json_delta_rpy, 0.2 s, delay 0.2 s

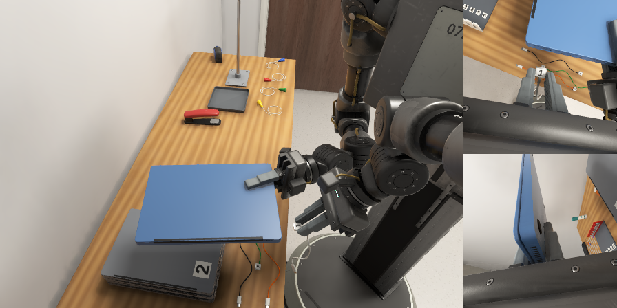R 424 -200 263, 97 -25 0, 0 0 -100, 14. L 399 -63 268, 48 -32 -82, -56 -83 -1, 16. Camera 696 115 794, -40 -57 -72, -82 58 0

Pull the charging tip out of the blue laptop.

{"right": {"position": {"x": -2.2, "y": 2.7, "z": -6.4}, "rotation": {"roll": -0.3, "pitch": -0.2, "yaw": 0.8}, "grip": 0.00}, "left": {"position": {"x": -6.1, "y": 3.7, "z": 16.5}, "rotation": {"roll": 0.1, "pitch": 0.1, "yaw": 0.7}, "grip": 0.00}}
